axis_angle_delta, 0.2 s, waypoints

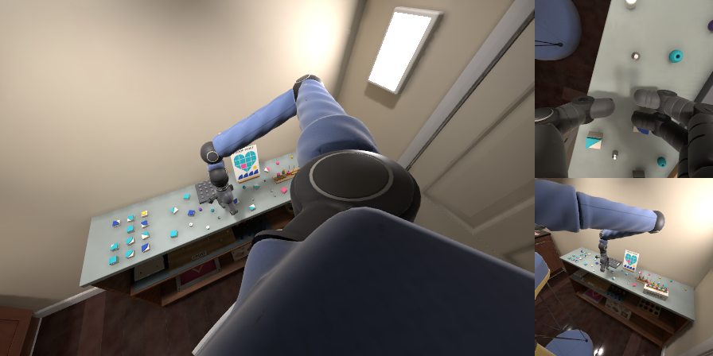R 541 -412 59, 0 0 -100, 95 -30 0, 21, tips 0 -22 159, 15 21 160, -15 21 160. Base. Head -58 48. Camera 97 -77 879, 35 -57 -75, -85 -52 0

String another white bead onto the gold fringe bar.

position: 1.7 5.4 -0.4; rotation: 0.03 0.06 1.00 1.9; thumb: 0.0 0.0 0.0; index: 0.0 0.0 0.0; middle: 0.0 0.0 0.0
base: 0.0 0.0 0.0
